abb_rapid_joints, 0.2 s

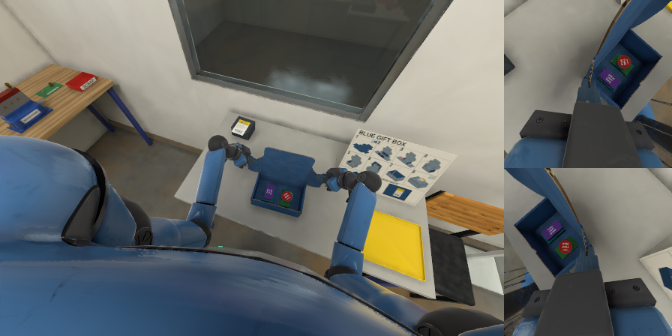R joints 7 6 101 33 -88 -61, 546 -151 207, 35 51 -79, 85 -53 3, 2. L joints 7 6 102 33 -88 -60, 544 152 207, 35 -50 -79, -84 -54 -3, 2. Torso joints 795. Base. Head 17 59. Camera 95 20 925, 49 15 -86, 29 -96 0
T_ROB_R: MoveAbsJ [7.1,6.3,101.2,33.2,-88.0,-60.8], vmax, fine, tool0;
T_ROB_R: g_MoveTo 2.0;
T_ROB_L: MoveAbsJ [7.1,5.9,101.8,32.8,-87.9,-60.4], vmax, fine, tool0;
T_ROB_L: g_MoveTo 2.0;
Set_torso [795.1];
Set_base [0.0,0.0,0.0];
Set_head [17.0,58.9];

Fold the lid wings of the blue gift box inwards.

T_ROB_R: MoveAbsJ [5.3,2.3,105.4,30.0,-82.7,-52.3], vmax, fine, tool0;
T_ROB_R: g_MoveTo 0.0;
T_ROB_L: MoveAbsJ [4.9,1.8,106.1,29.1,-82.4,-51.7], vmax, fine, tool0;
T_ROB_L: g_MoveTo 0.0;
Set_head [16.9,58.9];
